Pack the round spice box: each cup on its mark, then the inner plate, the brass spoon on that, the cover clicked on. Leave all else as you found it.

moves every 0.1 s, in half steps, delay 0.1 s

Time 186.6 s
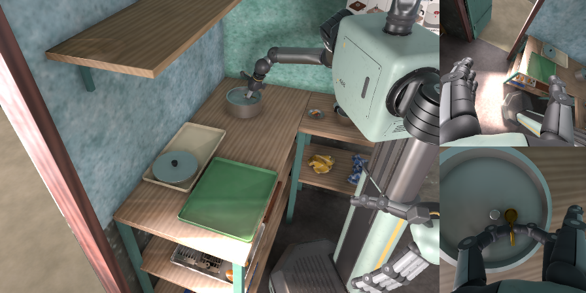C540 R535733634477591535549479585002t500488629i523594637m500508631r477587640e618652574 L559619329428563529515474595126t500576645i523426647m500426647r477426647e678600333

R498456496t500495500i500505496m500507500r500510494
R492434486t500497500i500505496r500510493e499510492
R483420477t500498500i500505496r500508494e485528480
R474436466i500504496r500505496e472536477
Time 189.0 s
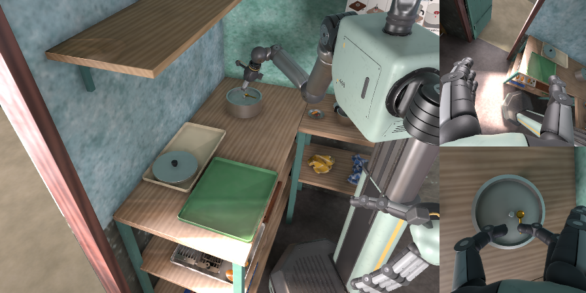C540 R528715626477591535549479585015t500483629i523599633m500515631r477602629e594678547 L559619329428563529515473595126t500576645i523426647m500426647r477426647e678600333

Rt500481515i500492506m500520514r500489509
Rt500459519i500489508m500542518r500480514
Rt500450513i500484509m500550512r500476515
Rt500458504i500488506m500536503r500480511
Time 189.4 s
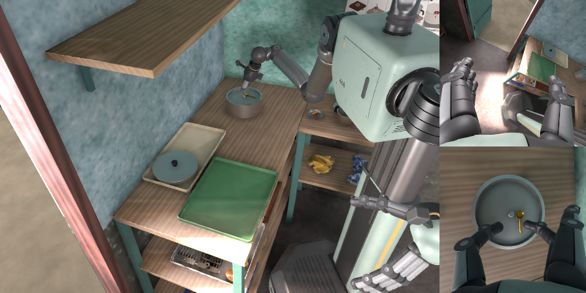C540 R528714626477591535549479585048t500468642i523590640m500533645r477594636e594677547 L559619329428563529515473595126t500576645i523426647m500426647r477426647e678600333

Ri500493503m500518498
Rt500487496i500499499m500510497r500495502
hold
Rt500498499i500499498m500501499r500498500
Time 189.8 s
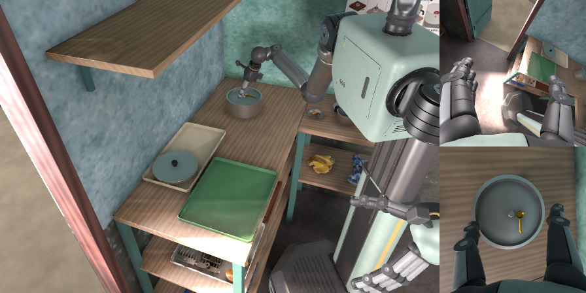C540 R528714626477591535549479585125t500427646i523574648m500570648r477575647e594677547 L559619329428563529515473595126t500576645i523426647m500426647r477426647e678600333

R492500486500498500500t500503499i500496498m500495500r500495500
R477500468500494500500t500507500i500492498m500491500r500492500
R461500447498490501500t500510500i500492498m500490500r500490500
R447500429498486501500t500510500i500492499m500490500r500490500
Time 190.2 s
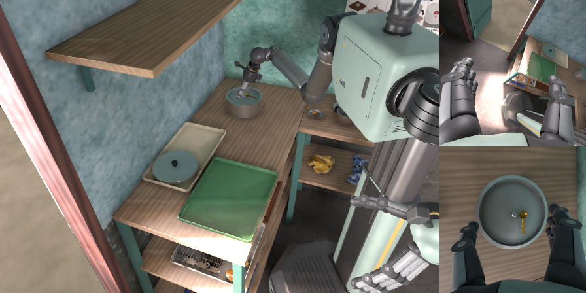C540 R526714623476591535547479586121t500429645i523568648m500568647r477569647e593678545 L559619329428563529515474595126t500576645i523426647m500426647r477426647e678600333

R437500416498482501500t500509500i500491500m500489500r500490500e467518449
R434500411498480501500t500507500i500490500m500489500r500489500e469516446
R433500412499482503500t500506500i500489500m500489500r500489500e476512456
R433500414499482503500t500506500i500489500m500489500r500489500e483508466
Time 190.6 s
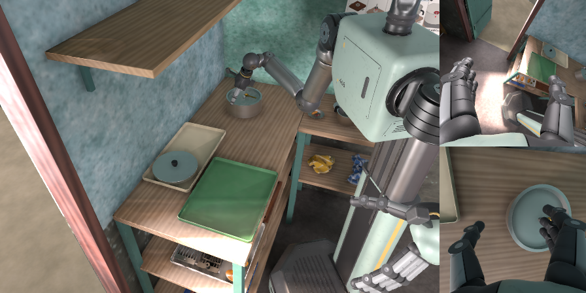C540 R513714606472591531536480591097t500439646i523557647m500555647r477557647e586681535 L559619329428563529515473595126t500576645i523426647m500426647r477426647e678600333

R435502413498480501500t500507499i500489500m500489500r500489500e483506472
R433500414498480501500t500508499i500489500m500489500r500489500e484502479
R433500414498482501500t500509499i500489500m500489500r500489500e485500485
R434502411496482502500t500509500i500489500m500488500r500489500e483500490
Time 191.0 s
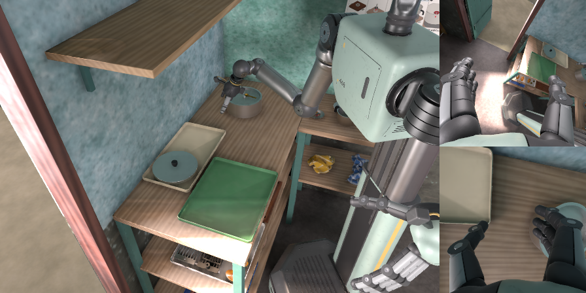C540 R499714587467591526524481595078t500447645i523544647m500542647r477544647e583683529 L559619329428563529515473595126t500576645i523426647m500426647r477426647e678600333

R434502411496480502500t500510500i500488500m500489500r500488500
R434500415498480501500t500510500i500494500m500495500r500495500
R434498415499480503500t500510500i500495500m500496500r500495500
R436500415497482503500t500510500i500496500r500496500
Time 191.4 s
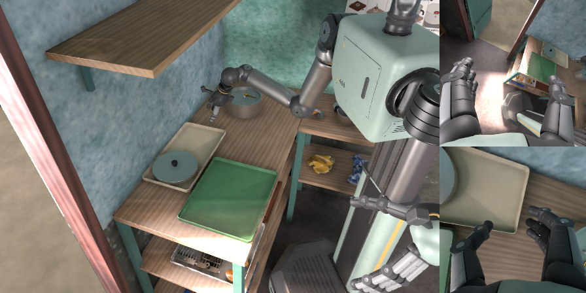C540 R484714567463591520510482598056t500456645i523532647m500530647r477532647e579682528 L559619329428563529515473595126t500576645i523426647m500426647r477426647e678600333

R435500413496482502500t500511500
R433500412498480501500t500502499i500497499m500497499r500497499
R433500414498480501500t500501500m500499500r500499500
R433500414496482502500t500502500i500499500e453482508
